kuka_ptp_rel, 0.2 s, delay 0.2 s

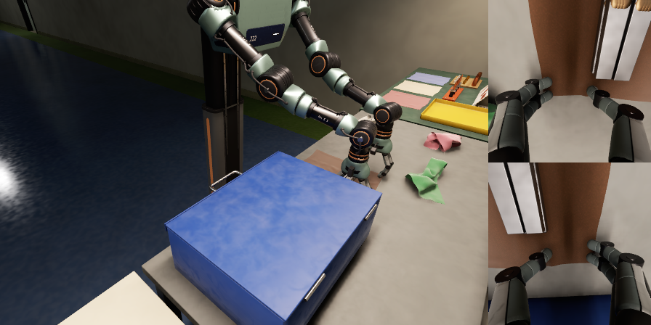R joints 41 -13 34 -10 -74 11, 595 -105 837, 2 0 -100, 100 0 2, 52, tips 0 -35 145, 12 34 147, -12 34 147. L joints 41 -13 34 -10 -75 11, 595 108 837, 1 0 -100, -100 0 -1, 52, tips 0 35 146, 12 -34 147, -12 -34 147. Torso joints 848. Base. Camera 832 -922 1458, -56 64 -54, 75 66 0

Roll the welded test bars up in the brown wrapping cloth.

R: PTP_REL {A1 -0.51, A2 -0.04, A3 0.78, A4 -0.09, A5 -0.28, A6 -0.09}
R: GRIP(41.0)
R: SET_thumb({thumb_x 0.0, thumb_y 1.2, thumb_z -0.2})
L: PTP_REL {A1 -0.23, A2 -0.01, A3 0.28, A4 -0.04, A5 -0.06, A6 -0.03}
L: GRIP(41.2)
L: SET_thumb({thumb_x 0.0, thumb_y -1.0, thumb_z 0.0})
